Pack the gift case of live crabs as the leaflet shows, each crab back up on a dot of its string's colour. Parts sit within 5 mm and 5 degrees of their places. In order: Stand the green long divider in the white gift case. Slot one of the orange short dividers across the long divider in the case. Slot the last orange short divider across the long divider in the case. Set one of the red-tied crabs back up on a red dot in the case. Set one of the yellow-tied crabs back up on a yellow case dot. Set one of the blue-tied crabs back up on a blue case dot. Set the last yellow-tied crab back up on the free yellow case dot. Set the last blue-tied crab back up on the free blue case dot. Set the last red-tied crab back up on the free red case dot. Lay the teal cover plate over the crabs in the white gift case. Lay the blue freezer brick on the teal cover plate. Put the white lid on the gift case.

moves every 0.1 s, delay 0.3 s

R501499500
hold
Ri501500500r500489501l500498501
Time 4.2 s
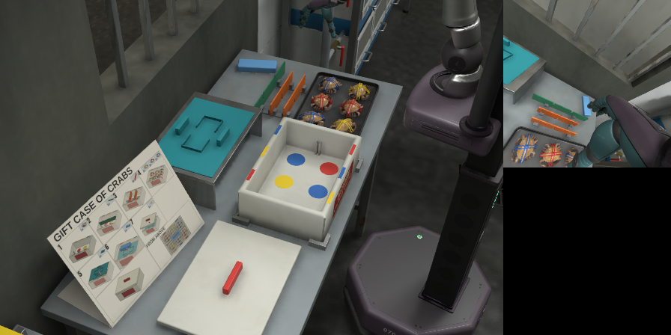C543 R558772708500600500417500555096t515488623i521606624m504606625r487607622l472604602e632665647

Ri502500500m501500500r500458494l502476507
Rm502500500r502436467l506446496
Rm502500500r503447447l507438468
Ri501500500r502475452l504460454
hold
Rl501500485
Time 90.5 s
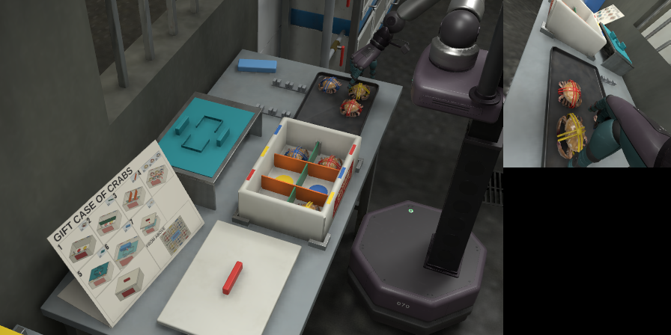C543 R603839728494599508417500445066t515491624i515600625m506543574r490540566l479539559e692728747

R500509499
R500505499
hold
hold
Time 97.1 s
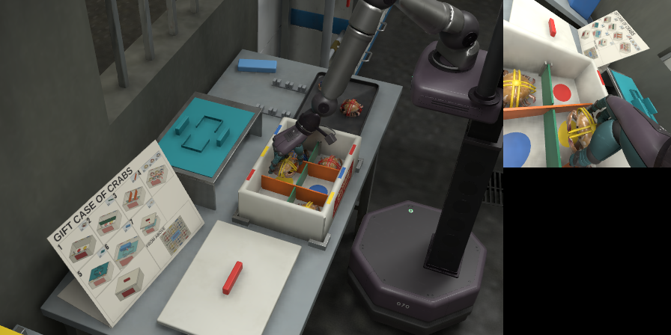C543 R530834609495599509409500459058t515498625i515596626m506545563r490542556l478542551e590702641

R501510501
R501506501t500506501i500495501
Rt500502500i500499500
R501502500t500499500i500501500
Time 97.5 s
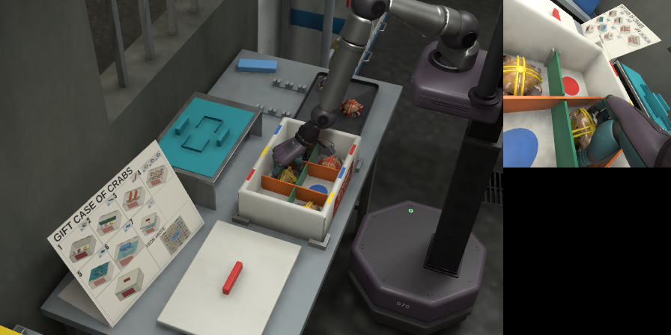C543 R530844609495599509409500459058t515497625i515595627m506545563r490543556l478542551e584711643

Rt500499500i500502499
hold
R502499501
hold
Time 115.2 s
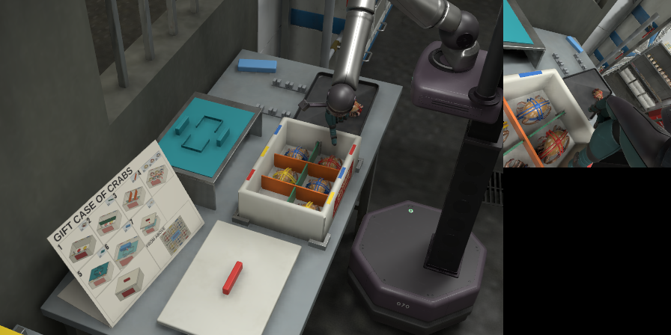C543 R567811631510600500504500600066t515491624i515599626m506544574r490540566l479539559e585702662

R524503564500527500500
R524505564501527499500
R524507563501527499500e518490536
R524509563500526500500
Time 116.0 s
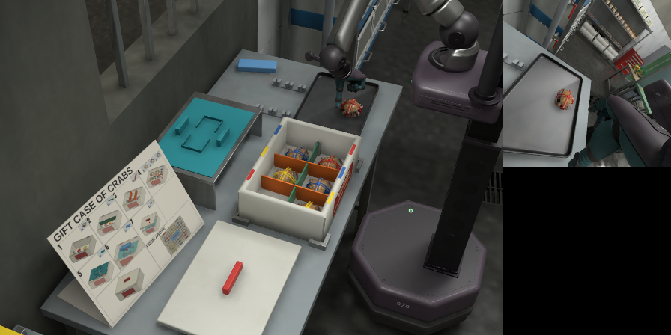C543 R583814676508599493565500576066t515491624i515599626m506544574r490540566l479539559e597692692

R519531548500520500500
R515534537501517500500
R510530523501512500500
R505522511501507500500
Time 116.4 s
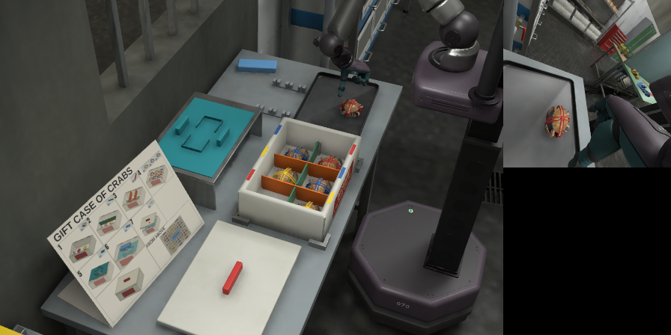C543 R591822697506599491584500554066t515491624i515599626m506544574r490540566l479539559e602693705

R503512503500504500500
R501505500
hold
hold
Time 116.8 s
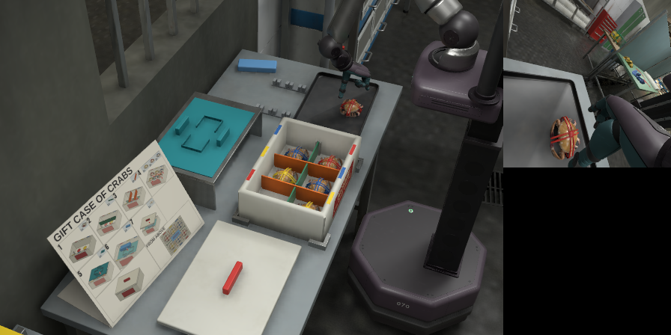C543 R594832705505599491591499541066t515491624i515599626m506544574r490540566l479539559e601701713

R501500500
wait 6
R500505499
R499512499500499500500
R499521499
R499527499500499501500
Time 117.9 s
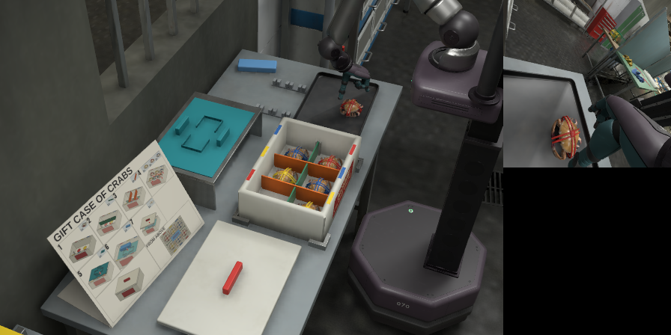C543 R594833705505599491592500540066t515491624i515599626m506544574r490540566l479539559e600702714

R500530500500499501500
R501528500
R501522500
R501516500
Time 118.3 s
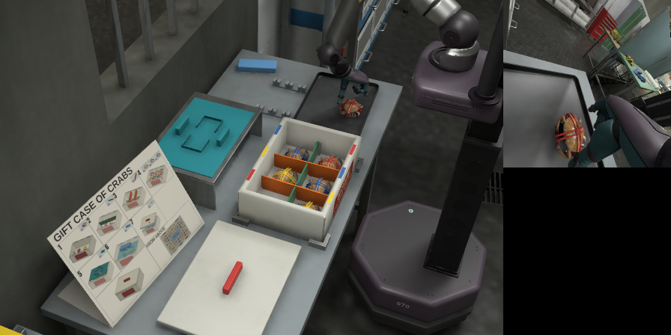C543 R594839704505599491591500541066t515491624i515599626m506544574r490540566l479539559e597708714

R501509500
R501505500
hold
hold
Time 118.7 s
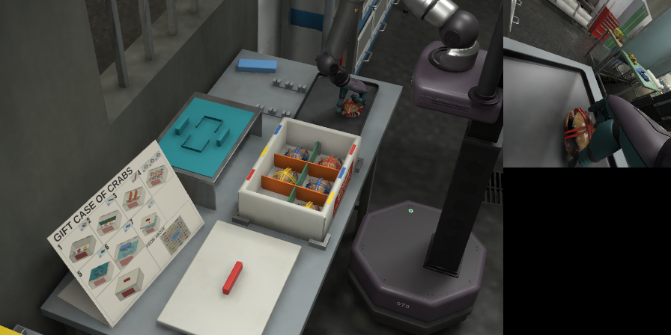C543 R594848704504599491591500542066t515491624i515599626m506544574r490540566l479539559e593715715

hold
Rt500507501i500497500
Rt500513501i500491500
Rt500512500i500493500
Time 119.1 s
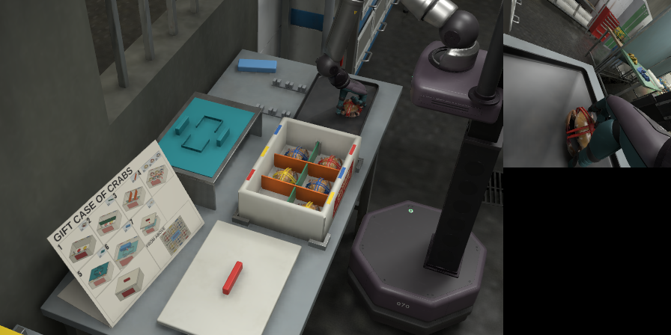C543 R594849704504599491591500542066t515491624i515600626m506544574r490540566l479539559e592716715

Rt500501501i500501500
Rt500504502i500496502m500500498r500501498l500500498
Rt500505502i500493502m500500497r500500497l501500497
R501498500t500507501i500493501
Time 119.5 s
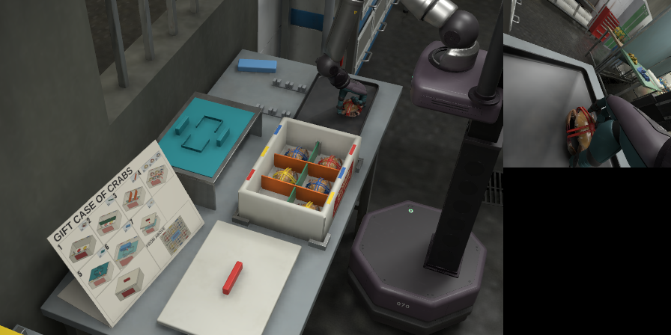C543 R594850704504599491591500542059t515496624i515598625m506544574r490540566l479539559e592716715

R501493500t500507501i500495501m500500497r500500497l501501497
R500485500500498500500t500508501m500500497r500500497
R499473497500492500500i500494502m500500497l500500498
R496464492500485500500m500500497r500500497l500500498
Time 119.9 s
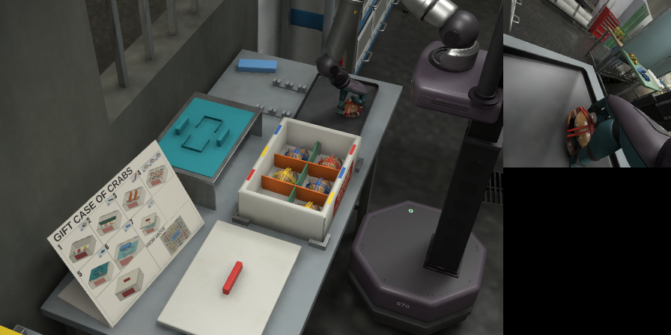C543 R594849704504599491591500542059t515496625i515597626m506544572r490540563l479539557e592716715

R490457482500478500500
R484454472500472500500m500500497r500501497l500501498
R479458464500469500500e502468462
R476464459500468500500m500500497r500501498l500501498
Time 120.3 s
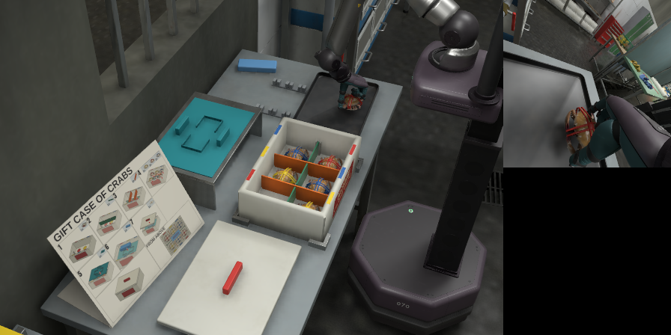C543 R592840703505599491585500552058t515497625i515597626m506544568r490540560l479540554e595709713

R474471456500468500500
R474475455500467500500
R474479456500467500500i500496501m500501498r500501499l500501499
R474482456500467500500
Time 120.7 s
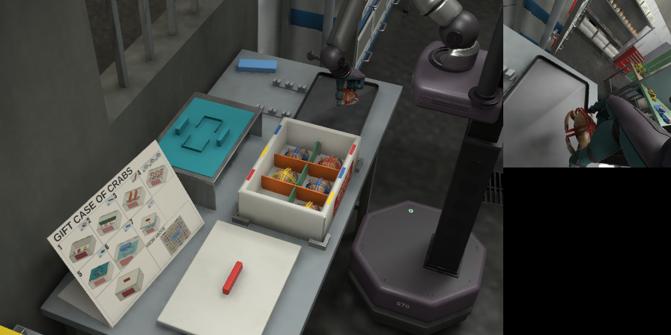C543 R585825690508599494560500580058t515497625i515596627m506544565r490541557l478541552e596697700

R474485456500468500500
R475486456500468500500r499501499
R475487457500468501500
R475489457499467501500
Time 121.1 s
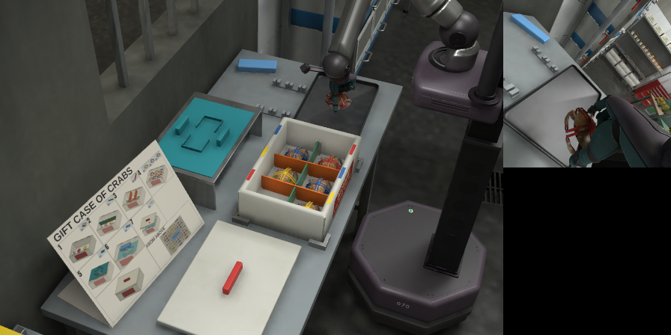C543 R575818674510599498523500597059t515497625i515596626m506545563r490542556l478542551e594694689

R475490457499467500500
R475491457500467500500
R475492457500468501500
R476493457500468501500
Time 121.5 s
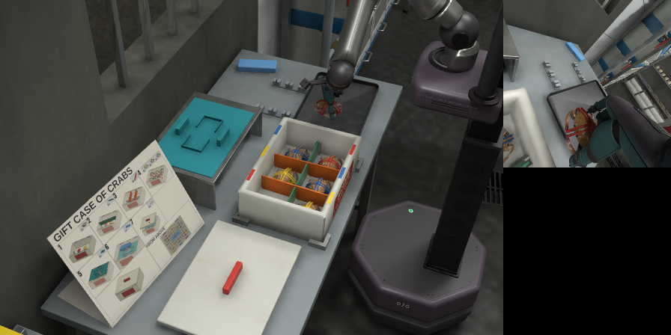C543 R565814659510599502483500599059t515497625i515596626m506545562r489542556l478542551e593693680

R476494457499467501500
R475495457500467500500
R475496457500467500500
R475496456500468501500
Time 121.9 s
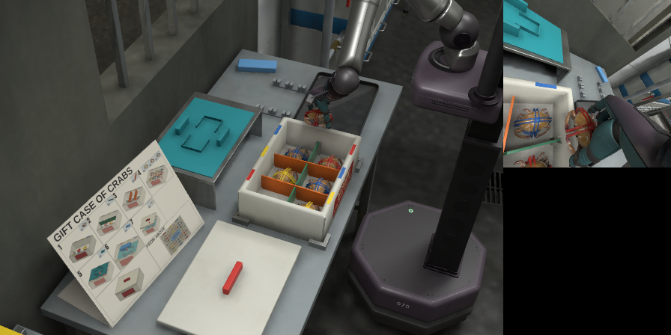C543 R556812643509599506446500584059t515497625i515596626m506545562r489542556l478542551e591694673

R475496456499468501500
R474497455499467501500
R473498455499467500500
R473499454499467500500
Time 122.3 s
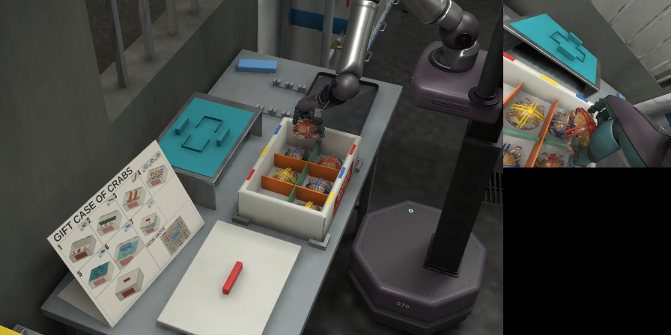C543 R546811628506599509417500556059t515497625i515596626m506545562r489542556l478542551e590696669

R472500453499468500500
R472501451499468501500
R471503450499468501500
R471505450499469501500
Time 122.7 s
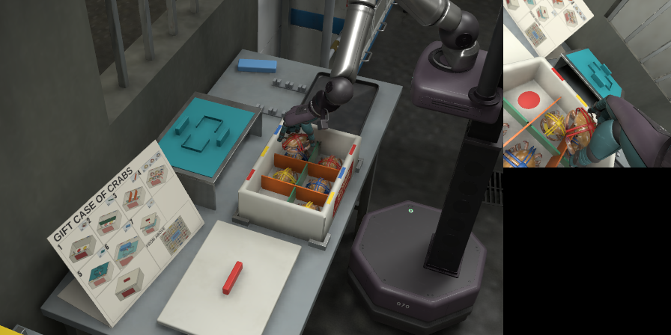C543 R536810612503599511402501518059t515497625i515596626m506545562r489542556l478542551e587699666

R473507454499472501500
R477509461499476501500
R484509473499483500500
R491509484499489500500
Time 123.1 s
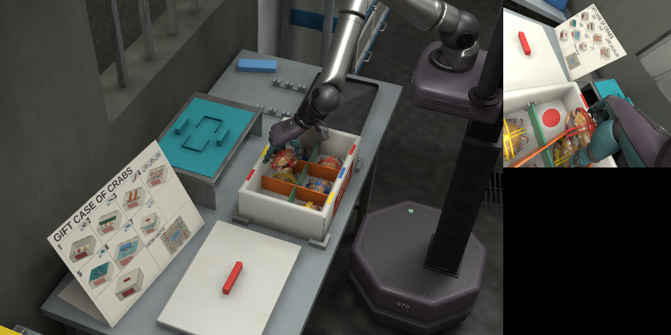C543 R525812594499599511402501479059t515497625i515597626m506545562r489542556l478542551e583706663

R496506493t499508501i501496501r500501500
hold
hold
hold
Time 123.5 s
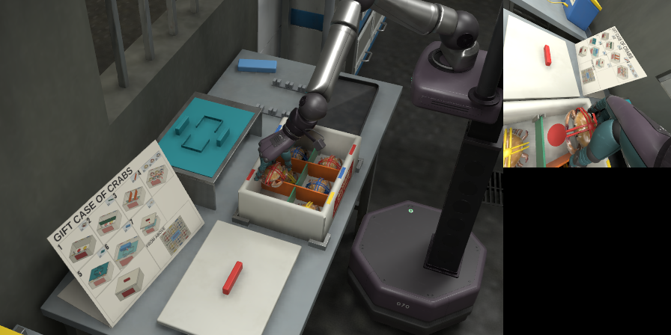C543 R519816584497599510408501460059t515497625i515597626m506545562r489542556l478542551e579715660

hold
hold
hold
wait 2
R502498501
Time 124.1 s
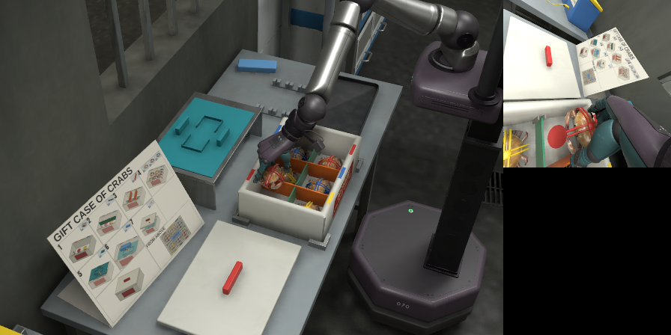C543 R518816584496599509409500459058t514498625i516597626m506545562r490543556l478542551e578716659

Rt501507501i499495501
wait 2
R502505501500499500500
R503513501500498501500
R503526502500497501500
R503535501
R502543501
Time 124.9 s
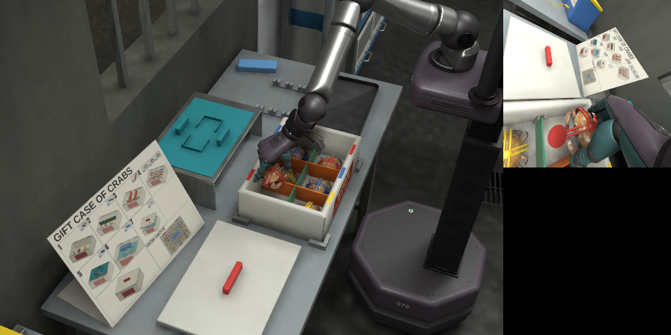C543 R518816584496599509409500459058t515498625i515597626m506545562r490543556l478542551e578716660

R502544500
R502542501
R502536501e494528493
R501527501e495524496
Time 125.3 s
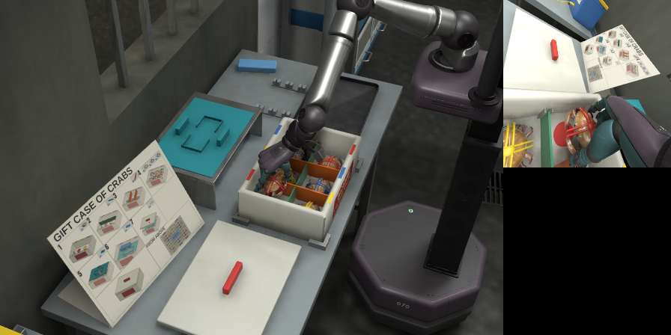C543 R519828584495599509410500457058t515498625i515597626m506545562r490543556l478542551e576722657

R501518500
R501510500
R501506501t500505501i500496501
R502503501t500502500i500499500
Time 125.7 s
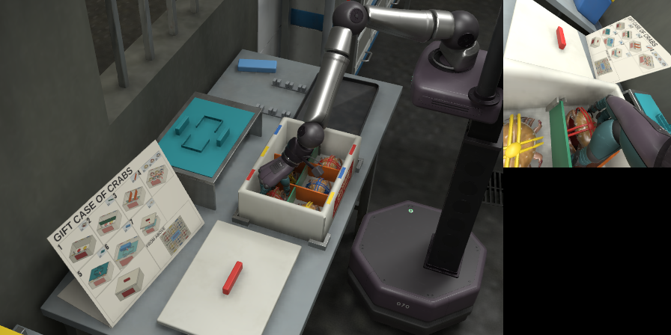C543 R519842584495599509410500457058t515498625i515597626m506545562r490543556l478542551e574732655

Rt500499500i500501500
Rt500499500i500502500
hold
hold
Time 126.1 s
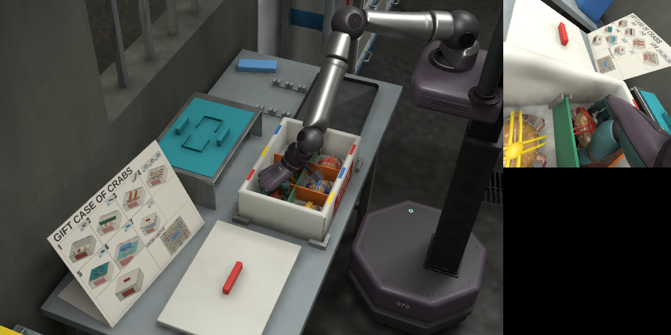C543 R519845584495599509410500457059t515497625i515597626m506545562r490543556l478542551e574735654

hold
hold
hold
R501498500
R501497500
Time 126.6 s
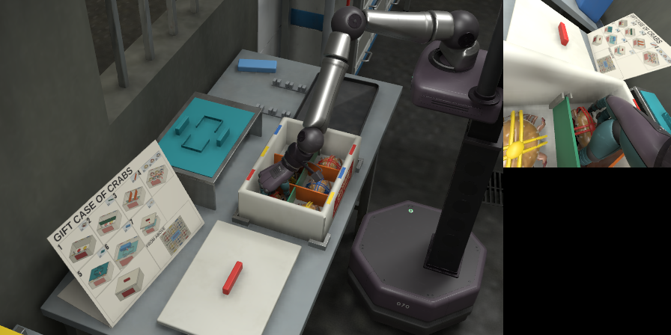C543 R519845584495599509410500457062t515496625i515600626m506545562r490543556l478542551e574735654

R501495500
R501490501
R502483501
R502471501t500498500m500499503r500498502l500499502
R501459501t500496499i500501500m500499506r500497504l500499503
R501451501i500502499m500500507r500498507l501498506
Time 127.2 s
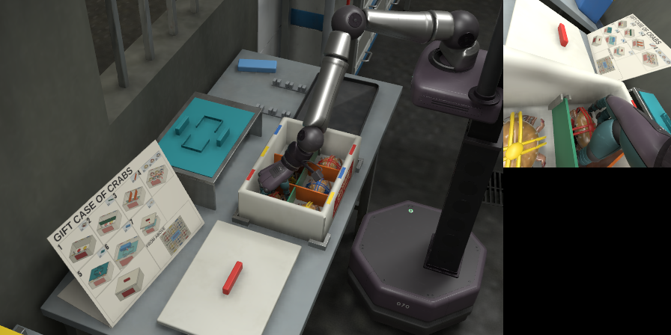C543 R519844584495599509410500457061t515496625i515599626m506545562r490543556l478542551e574734654

R501448501t500497499i500503499m500500506l501499504
R502445502m500500506r500500504
R503443505500500499500l500500502
R506443516499501499500r500500502
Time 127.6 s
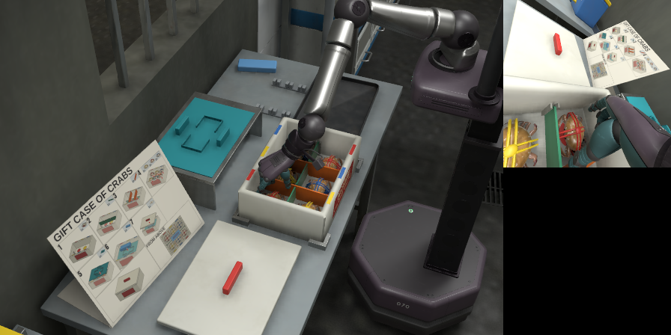C543 R519832584495599509410499457064t515493625i515601625m506544568r490540560l478540554e575725657

R509445528497501499500m500500501r500500502e516464536
R513450540496502498500l501500502
R516455548496502498500r500500501
R518462553497502498500
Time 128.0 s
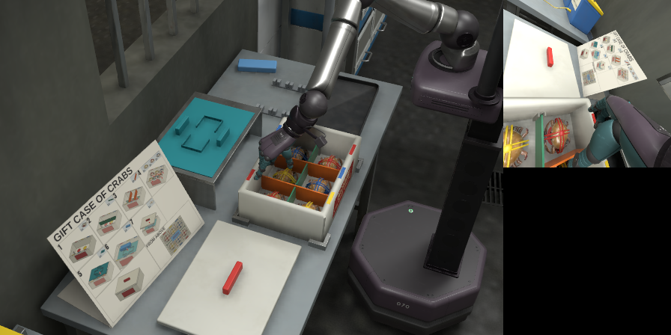C543 R519812586496600509410500457066t515491624i515599626m506544573r490540564l478540557e580712662

R519469556497502498500l500499501
R518478557497502498500
R517485553497502498500
R513496540
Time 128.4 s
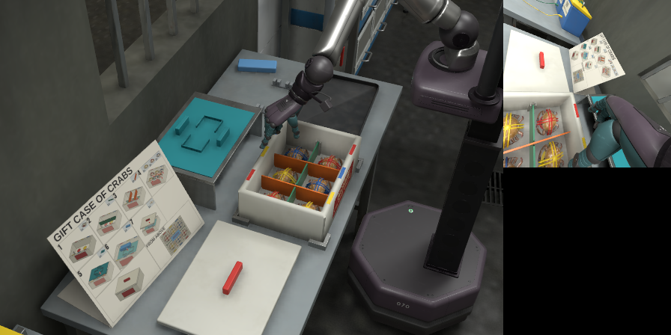C543 R524796601497600504409499459066t515491624i515600626m506544574r490540566l479540559e589698679

R509503525499501499500
R505506512
hold
R502501502
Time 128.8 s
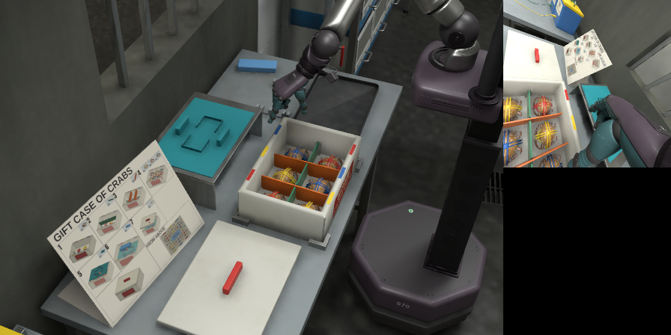C543 R530790620499600501408500462066t515491624i515600626m506544574r490540566l478539560e599689692

hold
hold
hold
hold
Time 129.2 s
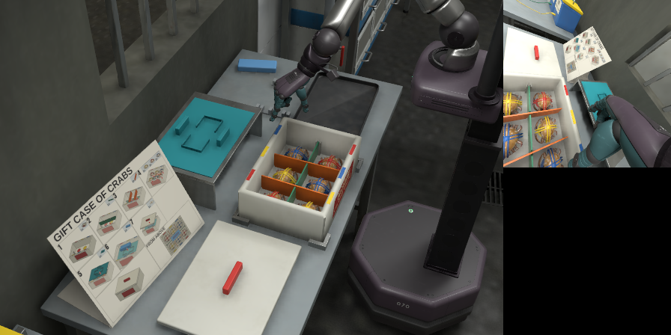C543 R531791623500600501408500462066t515491624i515600626m506544574r490540566l478539560e600689694

Ri501503499m500500501
Rt500499500i503504499m499501512
Rt500498500i506505499m498510533
Rt500497499i507506498m499539547
Rm501559538
Ri503503499m502546519
Ri502504499m502527503
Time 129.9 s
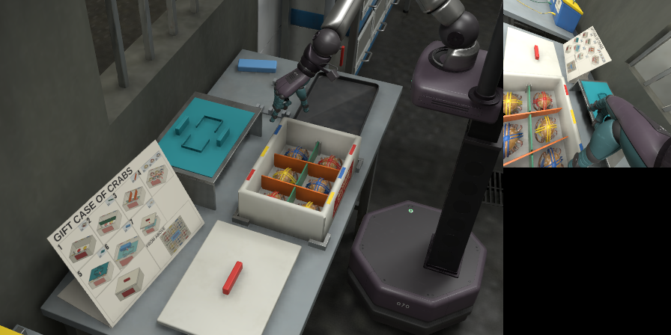C543 R531791623500600501408500462069t515490624i519602625m505546596r490540566l478539560e600689694

Rm500512500
hold
hold
R499494501499502500500t500510502i500495501m500494500
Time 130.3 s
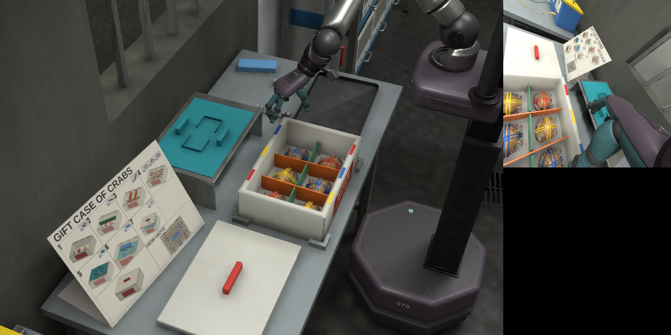C543 R531791623500600501408500462096t515488623i523604625m507600625r490540566l478539560e600689694

R495489502499504500500t500517501i500488501m500488499
R483484504500509500500t500516501i500486501m500489500
R470484505500513500500t500511500i500489500m500488500
R456488506500519500500t500512500i500489500m500488500
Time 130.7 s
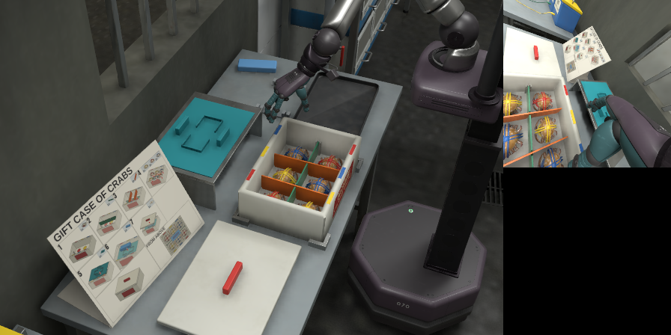C543 R531791623500600500407500463096t515492624i524603625m506603626r490540566l478539560e600689694

R445494508500524500500t500514500i500489500m500488500
R440499509500527500500t500513500i500489500m500488500
R438504509500528501500t500511500i500489500m500488500
R439509509500528501500t500509500i500488500m500488500
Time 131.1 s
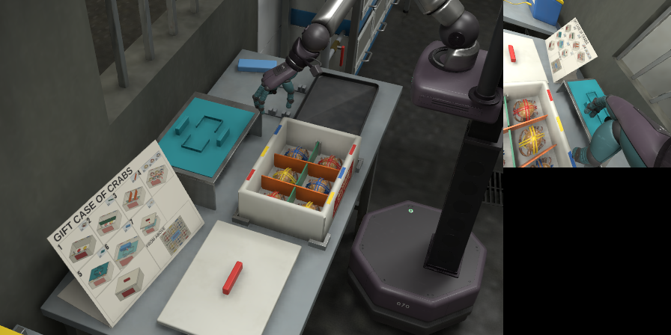C543 R519786624500600500402500480062t515510625i524587626m506587625r490540566l478539560e598690692

R441514509500528501500t500499500i500499500m500499500
R449519508500524501500t500504499i500497499m500497499r500500499l501501499
R460522507501520501500t500499500i500498500m500499500r500500501l501500500
R475521505501514501500t501506499i500494499m500495499r500500499l500500499
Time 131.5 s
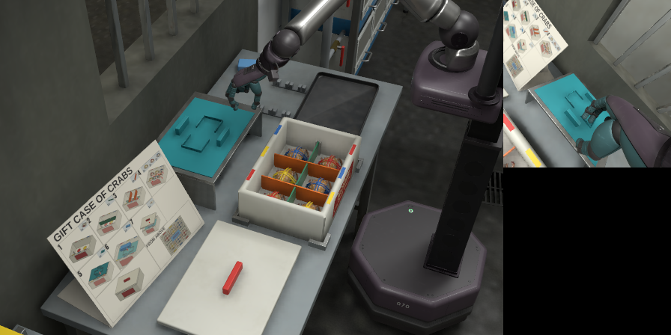C543 R496788628501600500401501514034t515523625i524572626m506573625r490540566l478539560e587700682

R487516503500509501500t501507498i499494499m500495499r500500497l500500497
R495509502t500501500i500499500m501500500r501500500l500500501
R499504501500502501500t500502500i500499500m500499500r501500500l501500500
Rt499498501i500500501m500499501r500500502l500500502
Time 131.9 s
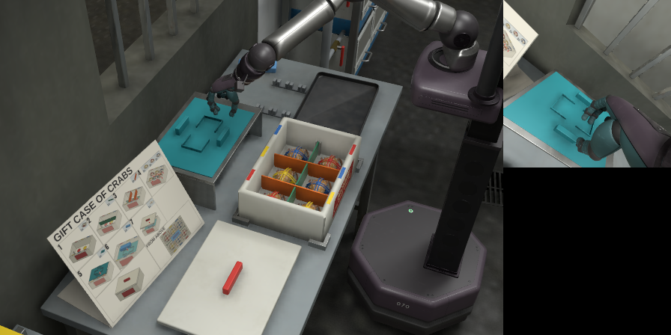C543 R483796629501600500407501536030t515525624i524570625m506571625r490540565l479539559e579714672

Rt500501500i500499500m500499500
Rt500499501m500499501
hold
hold
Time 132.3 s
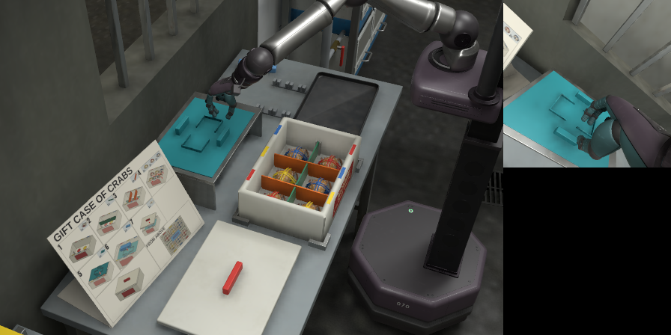C543 R482797630500600500408500539027t515527624i524568625m506569625r490540565l479539559e577717670

R502504500
R503510499
R503520499
R503527499
R502534500
R502535500
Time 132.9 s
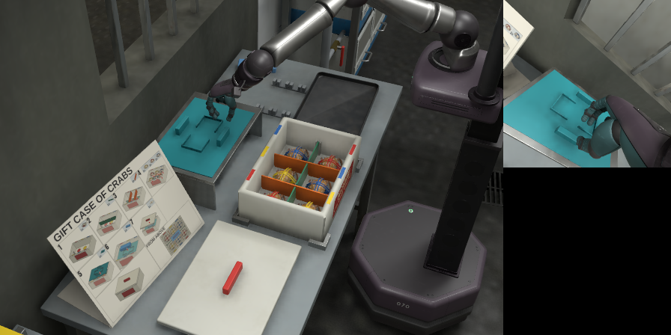C543 R482800629500600500408500539027t515526625i524567625m506568626r490540566l478539560e577717670

R502533500
R501527500
R502520501
R501512501
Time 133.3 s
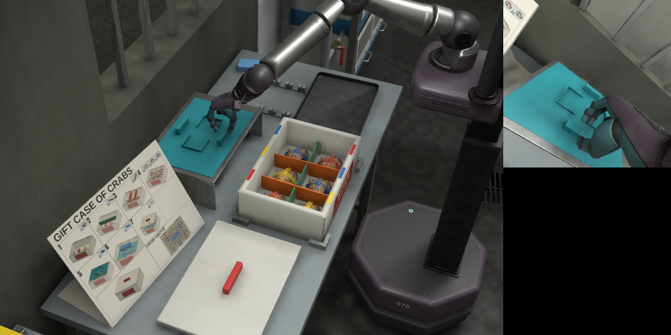C543 R482812629500600500408500539027t515526625i524567625m506568626r490540566l478539560e575723669

R501507501
R501503500
hold
hold
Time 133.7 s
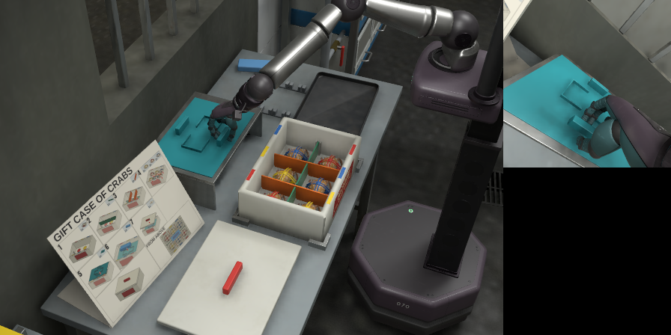C543 R482819629500600500408500539027t515526625i524567625m506568626r490540566l478539560e574727668

Rt500506500i500496501m500494500
hold
Ri500495500m500494500
Rt500506499i500493499m500494499
Rt500506500i500493500m500494500
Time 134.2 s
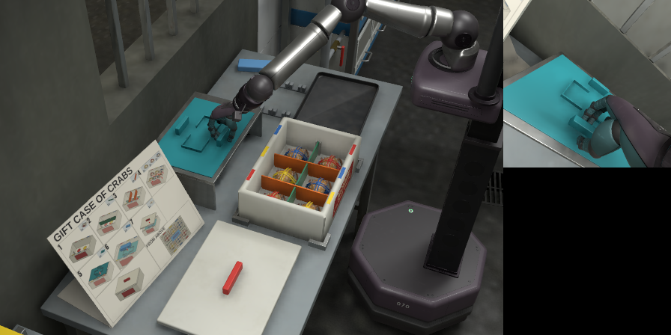C543 R482819629500600500408500539023t515527625i524566626m506566626r490540566l478539560e574728667

Rt500506500m500499500
Rt500505500i500501500
Rt501507497i499496498m500496498l501500499
Rt501513495i498492497m500491496r500500497l501500497
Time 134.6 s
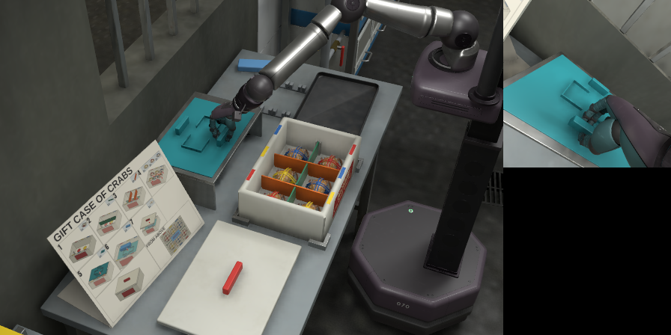C543 R482819629500600500408500539012t515533625i524560626m506560626r490540566l478539560e574728667

Rt502518493i498488496m499488495
R502496501t502518493r500500497
R502489501r500500497l501500497
R502477501t502519493
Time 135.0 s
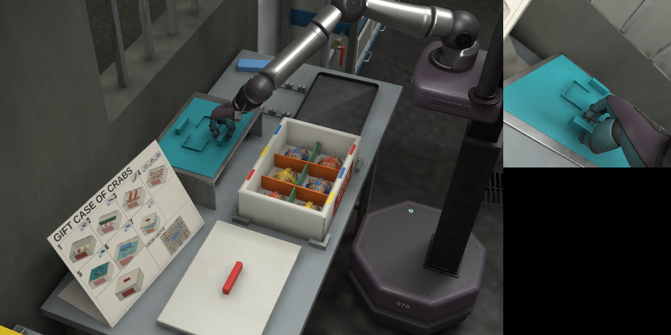C543 R482819629500600500408500539010t515535624i524559626m507560625r490540564l479539558e574728667

R501462501r500500497
R509456498r500500497l500500498
R521458493
R536466487501500500500
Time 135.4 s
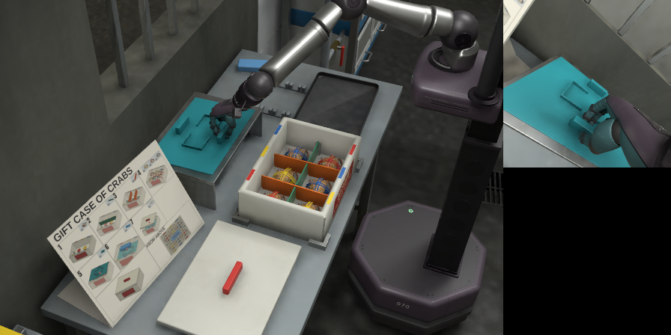C543 R482817629500600500408500539009t515535624i524559626m506559626r490540561l479539555e574726668

R547474482t502517494i498488496m500489495r500501498l500501498e517461497
R553481479
R556487478501500500500
R557490479
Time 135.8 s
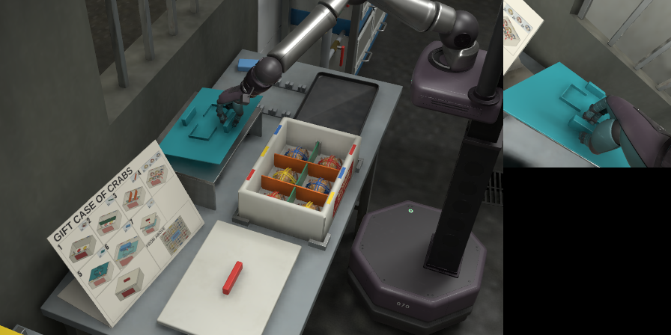C543 R490802626500600500408500539009t515536624i524559626m506560626r490540558l479539553e578715670

R558493479501500500500r499501499l500501499
R558494478501500500500
R558496478
R558497478501500500500r500502499l500501500
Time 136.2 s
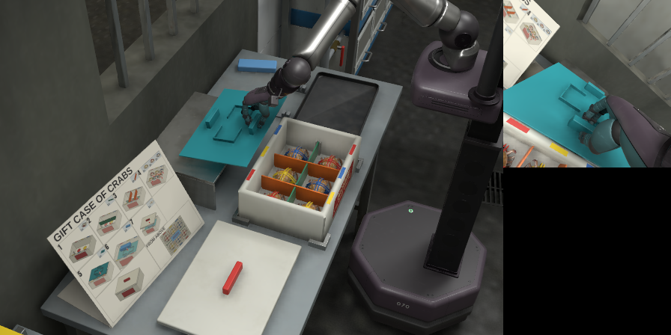C543 R509798618500600501408500539009t515535624i524559626m507559626r490541557l479540552e585702668

R558499478
R558501478501500500500
R558502478
R556505479501500500500
